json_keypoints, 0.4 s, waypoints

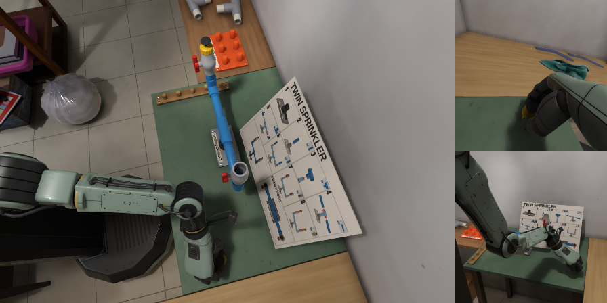R 540 -306 41, 29 -17 -94, -50 -86 0, 28, tips 20 31 148, 31 77 150, 8 78 150, -13 48 77. Base. Camera 595 -270 821, 8 34 -94, 96 -28 -2
{"arm": {"points": [505.4, -286.3, 154.0, 552.0, -285.8, 40.9, 528.0, -327.2, 41.0], "thumb": [19.6, 30.5, 148.4], "index": [30.8, 77.0, 150.1], "middle": [8.1, 78.1, 149.6], "ring": [-13.3, 48.5, 77.3]}, "base": [0.0, 0.0, 0.000]}

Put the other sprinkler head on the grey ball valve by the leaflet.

{"arm": {"points": [505.6, -286.7, 176.3, 548.5, -292.3, 63.2, 532.2, -320.9, 63.2], "thumb": [20.5, 46.0, 144.8], "index": [29.8, 68.0, 148.1], "middle": [8.1, 71.1, 147.5], "ring": [-13.3, 48.5, 72.1]}, "base": [0.0, 0.0, -0.001]}
